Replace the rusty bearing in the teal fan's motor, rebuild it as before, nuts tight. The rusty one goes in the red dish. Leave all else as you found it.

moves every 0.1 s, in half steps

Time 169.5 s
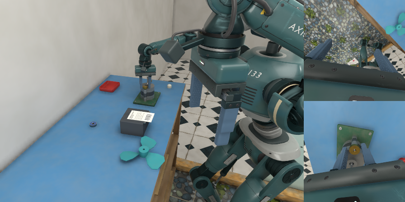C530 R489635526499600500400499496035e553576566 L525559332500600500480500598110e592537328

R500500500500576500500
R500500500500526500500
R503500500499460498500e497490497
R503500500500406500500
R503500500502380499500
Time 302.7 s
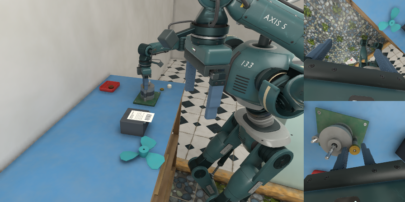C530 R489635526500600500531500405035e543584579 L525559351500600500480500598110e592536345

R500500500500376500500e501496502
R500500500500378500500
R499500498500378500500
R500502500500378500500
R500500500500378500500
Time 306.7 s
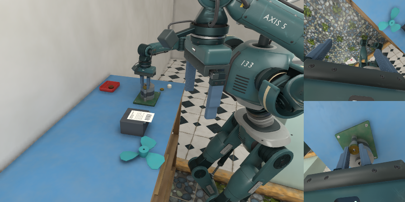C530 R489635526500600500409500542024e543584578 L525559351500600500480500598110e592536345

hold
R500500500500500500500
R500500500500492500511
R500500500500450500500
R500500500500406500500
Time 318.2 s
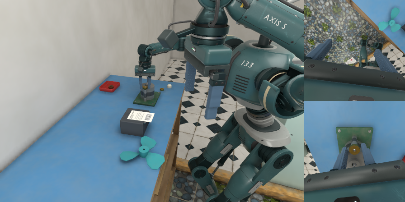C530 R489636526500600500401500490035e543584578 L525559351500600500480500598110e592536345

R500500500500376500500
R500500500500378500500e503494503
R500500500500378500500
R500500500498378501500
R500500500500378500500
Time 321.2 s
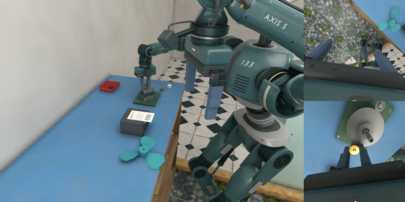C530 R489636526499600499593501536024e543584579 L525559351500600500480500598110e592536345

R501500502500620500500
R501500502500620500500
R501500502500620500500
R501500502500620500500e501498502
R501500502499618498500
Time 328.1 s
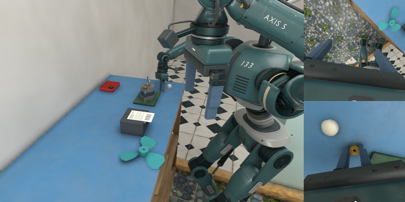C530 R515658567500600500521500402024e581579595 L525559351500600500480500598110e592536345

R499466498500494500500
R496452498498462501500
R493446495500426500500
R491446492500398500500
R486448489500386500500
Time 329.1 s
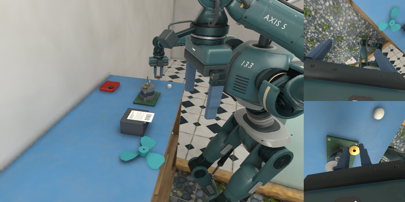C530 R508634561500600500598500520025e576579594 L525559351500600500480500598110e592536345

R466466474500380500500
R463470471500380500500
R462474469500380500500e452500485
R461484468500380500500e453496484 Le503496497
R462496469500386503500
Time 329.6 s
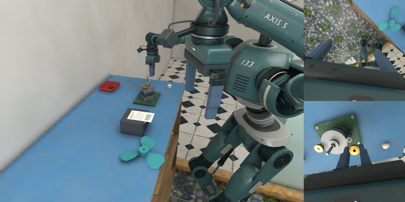C530 R497626552500600500517500599025e563580590 L525559351500600500480500598110e592535345

R475510479501408502500
R488518492500434500500
R496514498500464500500
hold
hold
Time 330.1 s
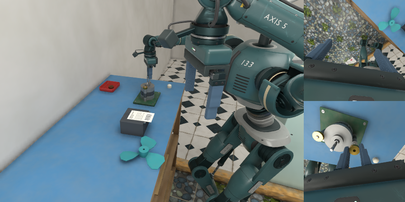C530 R495629550499600500476500597025e559581588 L525559351500600500480500598110e592535345

hold
R500508500500500500490
R500516500
R500520500
R500520500
R501520502
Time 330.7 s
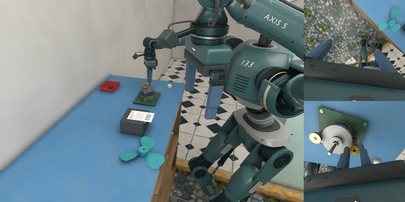C530 R495633550500600500476500597024e559581588 L525559351500600500480500598110e592535345

R500516500
R500510500
hold
hold
hold
R500502500500548500500
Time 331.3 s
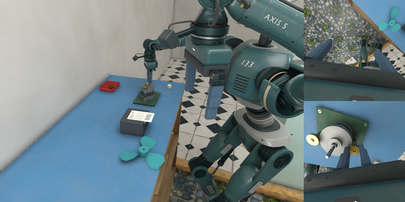C530 R494635550499600500476500597024e559582589 L525559351500600500480500598110e592535345

R500502500500596500500
R502502499500618500500
R502502499500620500500
R502502499499620498500
R502502499499620498500
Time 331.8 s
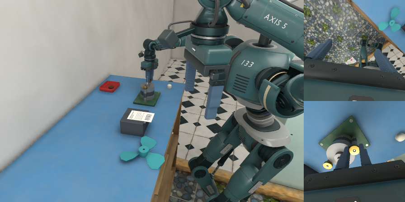C530 R494635550499600500568500574024e559582589 L525559351500600500480500598110e592535345

R502502499500620500500e500494500 Le501500502
R502502499500618500500
R500502497500618500500
R500502497500620500500
R499502498498620501500
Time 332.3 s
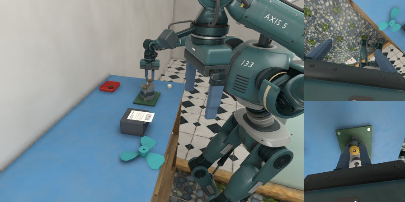C530 R495635550500600500597501475024e559582589 L525559351500600500480500598110e592535345

R499502498498620501500
R499502498500620500500
R499502498500618500500
R499502498498618501500
R499502498498620501500
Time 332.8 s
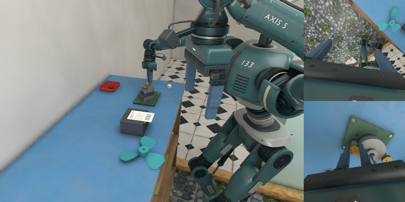C530 R495635550500600500523500403024e560582589 L525559351500600500480500598110e592535345

R497502500500620500500e498496501
R497502500500618500500 Le497506500
R497502500500620500500
R497502500500620500500e498498501
R498502501500620500500
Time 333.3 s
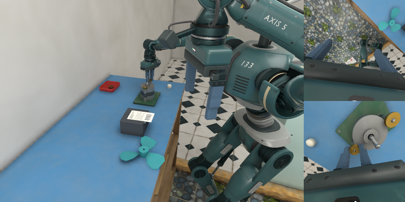C530 R495635550500600500424500435024e559582589 L525559351500600500480500598110e592536345

R498502501500618500500
R498502501500620500500
R498502501500620500500
R498502501500620500500
R500502500500612500500
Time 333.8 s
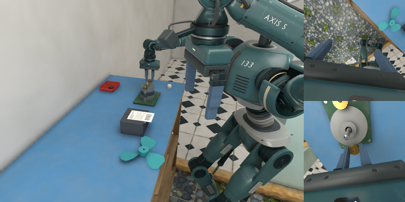C530 R495635550500600500407500536024e559582589 L525559351500600500480500598110e592536345

R500502500500570500500
R500502500500526500500
hold
R501502502500500500500
R501502502500492500511
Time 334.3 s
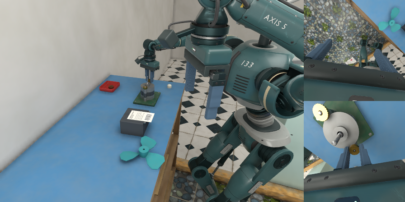C530 R495635550499600500423500564024e559582589 L525559351500600500480500598110e592536345

R501502502500450500500
R500500500500406500500e500494500 Le501500502
R499500498500382500500
R497498500501378502500
R500500500500378500500
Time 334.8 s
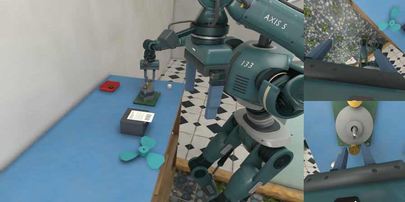C530 R495635550500600500401500490035e559582589 L525559351500600500480500598110e592536345

R500500500500378500500
R500500500500378500500
R500500500500376500500
R500500500500376500500
R500500500498378501500
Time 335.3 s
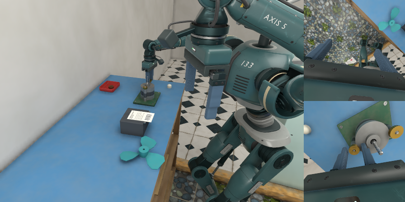C530 R495635550500600500466500406035e559582588 L525559351500600500480500598110e592536345

R500500500498378501500e503494503
R500500500500378500500
R500500500501378502500
R500502500500378500500
R500500500500378500500
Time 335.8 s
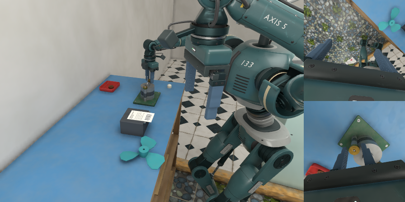C530 R495635550499600500569500427035e560582589 L525559351500600500480500598110e592536345

R500500500500378500500
R500500500500378500500
R500500500500376500500
R500500500500376500500
R500500500500378500500
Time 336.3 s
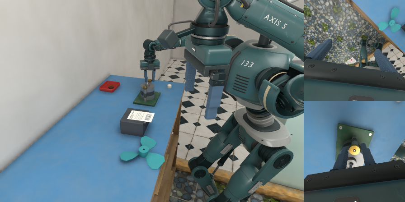C530 R495635550499600500595501530035e559582589 L525559351500600500480500598110e592536345

R500500500500378500500e500494500 Le501500502
R500500500500378500500
R500498500500378500500
R500500500500386500465
R500500500500424500500
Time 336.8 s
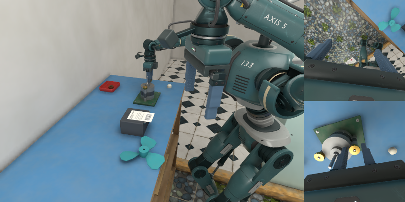C530 R495635550500600500517500598035e559582589 L525559351500600500480500598110e592536345

R500500500500474500500
R500500500500540500500
R500500500500594500500
R500500500500618500500
R500500500500622500500
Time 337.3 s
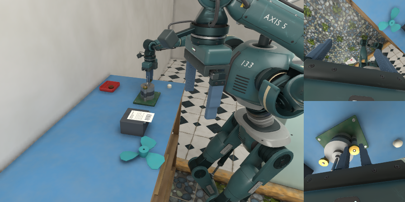C530 R495635550500600500546500589025e559582589 L525559351500600500480500598110e592536345

R500500500500624500500
R500500500500624500500e500496503
R500500500500624500500
R500500500500624500500
R500500500500622500500
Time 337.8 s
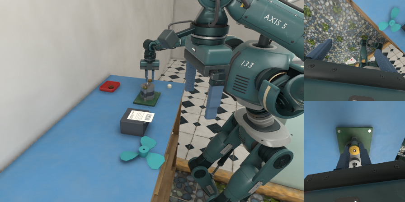C530 R495635550499600500600501497025e560582589 L525559351500600500480500598110e592536345

R500500500500622500500
R500500500500624500500
R500500500500624500500
R500500500500622500500
R500500500500622500500e498494501
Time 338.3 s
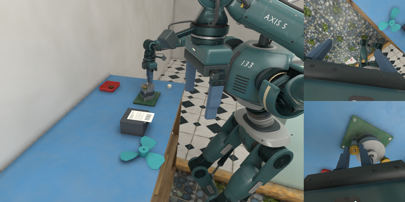C530 R495635550499600500531500405025e560582589 L525559351500600500480500598110e592536345

R500500500500624500500
R500500500500624500500
R500500500500624500500
R500500500500624500500
R500500500500622500500
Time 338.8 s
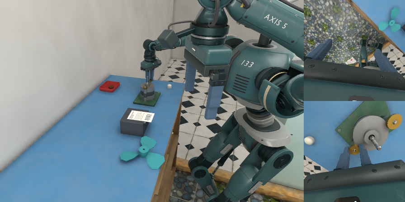C530 R495635550500600500427500431025e559582589 L525559351500600500480500598110e592535345

R500500500500622500500
R500500500500624500500
R500500500500624500500
R500500500500624500500e501494502 Le501500502
R500500500500614500500 Le497506500
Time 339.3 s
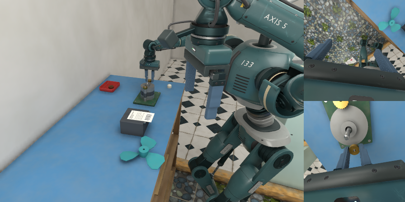C530 R495635550500600500406500535025e559582589 L525559351500600500480500598110e592535345

R500500500500574500500
hold
hold
hold
R500500500500450500510
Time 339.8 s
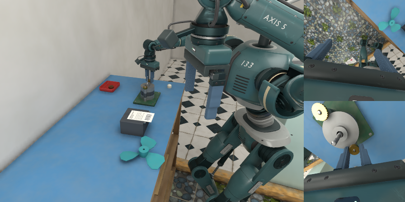C530 R495635550500600500423500563025e559582589 L525559351500600500480500598110e592536345

R500500500500402500500
R500500500500380500500
R500500500500378500500
R500500500500376500500
R500500500500378500500
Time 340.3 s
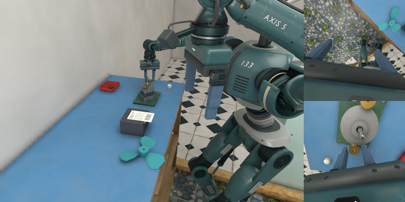C530 R495635550500600500405500468035e559582589 L525559351500600500480500598110e592536345

R500500500500378500500
R500500500498378501500e501494502
R500500500498378501500
R500500500500378500500
R500502500501376502500
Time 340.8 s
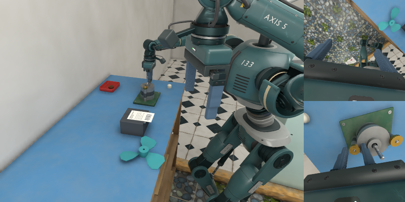C530 R495635550500600500486500401035e559582589 L525559351500600500480500598110e592536345

R500500500500376500500
R500500500500378500500
R499500498500378500500
R500500500500378500500
R500500500500378500500
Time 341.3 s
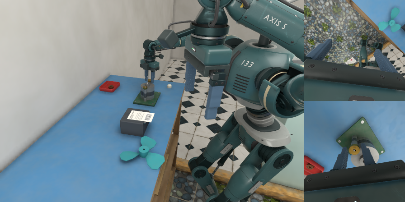C530 R495635550500600500583500445035e559582589 L525559351500600500480500598110e592536345

R500500500500378500500e501494502 Le501500502
R500500500500378500500
R500498500500378500500
R500500500500378500500
R500500500500376500500
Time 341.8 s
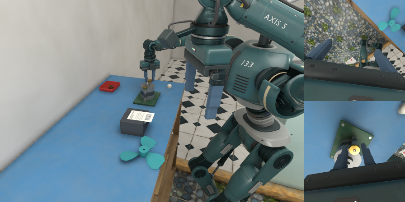C530 R495635550499600500587501550035e559582589 L525559351500600500480500598110e592536345

R500500500500376500500
R500500500500378500500
R500500500500386500465
R500500500500424500500
R500500500500474500500
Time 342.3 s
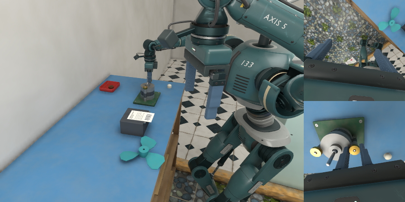C530 R495635550499600500506500600025e559582589 L525559351500600500480500598110e592536345

R500500500500540500500
R500500500500594500500
R500500500500620500500e500494503
R500500500500624500500
R500500500500622500500
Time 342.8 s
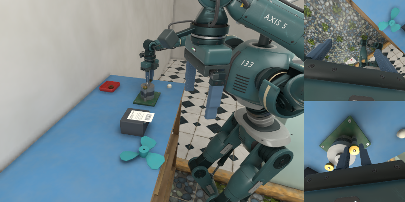C530 R495635550499600500573501568025e559581589 L525559351500600500480500598110e592536345

R500500500500622500500
R500500500500624500500
R500502500500624500500
R500502500500624500500
R500502500500624500500
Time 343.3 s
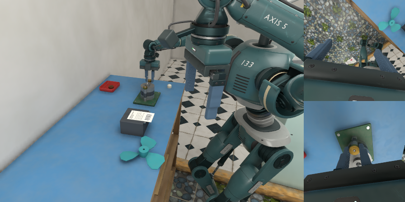C530 R495635550499600500593500464025e559582589 L525559351500600500480500598110e592536345

R500500500500622500500
R500500500500622500500
R500500500500624500500e500494500 Le501500502
R500500500500624500500
R500500500500624500500
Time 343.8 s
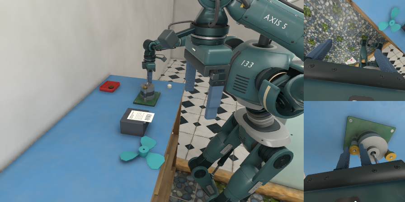C530 R495635550500600500509500400025e559582589 L525559351500600500480500598110e592536345

R500502500500622500500
R500500500500622500500
R500500500500624500500
R500500500500624500500
R500500500500624500500
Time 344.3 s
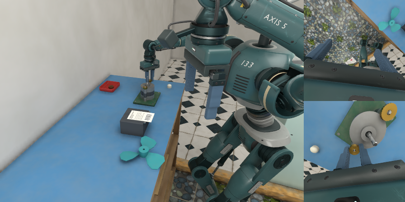C530 R495635550500600500414500449025e559582589 L525559351500600500480500598110e592536345

R500500500500624500500
R500500500500622500500e500494500 Le501500502
R500502500500622500500
R500502500500616500500
R500500500500574500500
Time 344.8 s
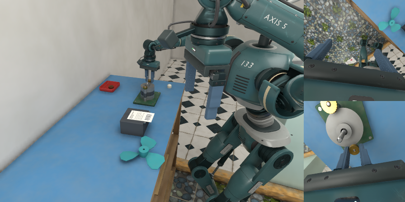C530 R495635550500600500415500553025e559582589 L525559351500600500480500598110e592536346

R500500500500528500500
hold
hold
R500500500500450500510
R500500500500400500500
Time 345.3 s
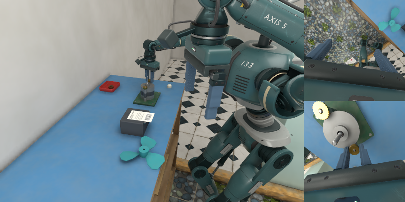C530 R495636550500600500415500553027e559582589 L525559351500600500480500598110e592536346

R500500500500380500500
R500502500500378500500
R500500500500378500500
R500500500500378500500
R500500500500378500500
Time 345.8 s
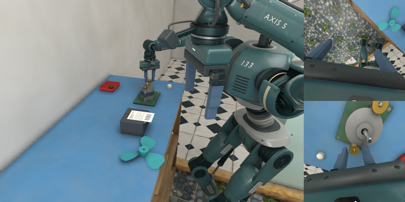C530 R495636550500600500409500458035e559582589 L525559351500600500480500598110e592536346

R500500500500378500500e501494502
R500500500498378501500 Le497506497
R500500500498378501500
R500500500500378500500
R500498500501376502500e498494501
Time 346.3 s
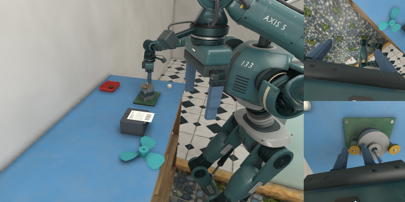C530 R495636550500600499509500400035e559582589 L525559351500600500480500598110e592536345

R500500500501376502500
R500500500500378500500
R500502500500378500500
R500500500500378500500
R500500500500378500500
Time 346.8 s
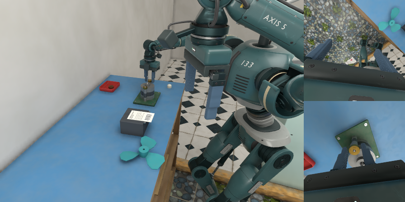C530 R495636550499600500589501454035e560582589 L525559351500600500480500598110e592536345

R500500500500378500500
R500500500500376500500
R500500500500376500500
R500500500500378500500e500494500 Le501500502
R500500500500378500500
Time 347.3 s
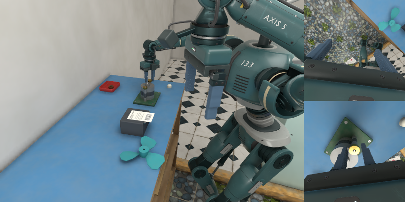C530 R495636550499600500580501560035e560582589 L525559351500600500480500598110e592536345

R500498500500378500500
R500502500500386500465
R500500500500424500500
R500500500500474500500
R500500500500540500500
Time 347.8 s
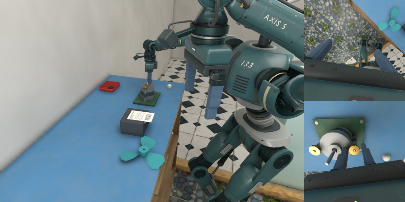C530 R495636550500600499505501600033e560582589 L525559351500600500480500598110e592536345

R500500500500594500500
R500500500500618500500
R500500500500622500500
R500500500500624500500
R500500500500624500500
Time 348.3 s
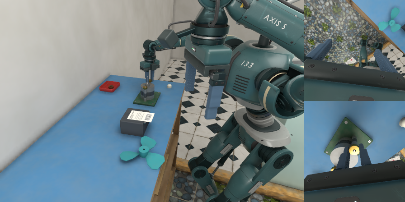C530 R495636550499600500580501560024e560582589 L525559351500600500480500598110e592536345

R500500500500622500500e498494501
R500500500500624500500
R500500500500624500500
R500500500499624498500
R500500500499622498500
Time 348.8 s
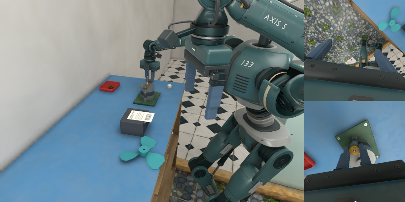C530 R495636550499600500583501444024e560582589 L525559351500600500480500598110e592536345

R500500500500622500500
R500500500500624500500
R500500500500624500500
R500500500500624500500
R500500500500624500500
